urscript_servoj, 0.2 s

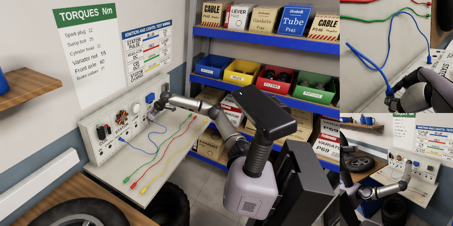R joints 113 65 79 73 -78 -68 -80, 590 -384 83, 43 -46 -78, 32 88 -34, 2, tips 13 30 104, 13 51 105, 6 38 53, -8 36 47. Torso joints 659. Base. Camera 234 553 810, 20 -80 -56, -97 -25 1
servoj([1.9657, 1.1293, 1.3776, 1.2700, -1.3599, -1.1846, -1.3891])
rq_move(249)
set_thumb([0.013, 0.030, 0.104])
set_index([0.013, 0.051, 0.105])
set_middle([0.006, 0.038, 0.053])
set_ring([-0.008, 0.036, 0.047])
set_torso([0.659])
set_base([0.000, 0.000, 0.0000])

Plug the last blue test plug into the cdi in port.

servoj([1.9384, 1.0850, 1.3766, 1.2004, -1.3238, -1.1742, -1.4549])
rq_move(255)
set_thumb([0.014, 0.039, 0.101])
set_index([0.015, 0.043, 0.102])
set_middle([0.006, 0.037, 0.053])
set_ring([-0.008, 0.035, 0.048])
set_base([0.000, 0.000, 0.0004])
